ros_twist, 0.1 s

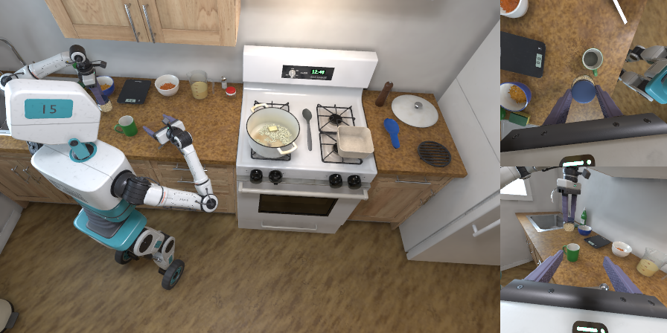R 404 -56 1164, 32 88 -35, 94 -34 0, 100. L 429 302 1150, 0 0 -100, -71 -71 0, 58. Base. Camera -267 -852 2216, 51 22 -83, 43 -90 2

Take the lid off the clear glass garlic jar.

right_twist: {linear: {x: 0.000, y: 0.000, z: 0.000}, angular: {x: 0.00, y: 0.00, z: 0.00}}
right_gripper: {position: 0.100}
left_twist: {linear: {x: 0.009, y: -0.224, z: 0.030}, angular: {x: 0.00, y: 0.00, z: 0.00}}
left_gripper: {position: 0.048}
cmd_vel: {linear: {x: 0.000, y: 0.000}, angular: {z: 0.00}}
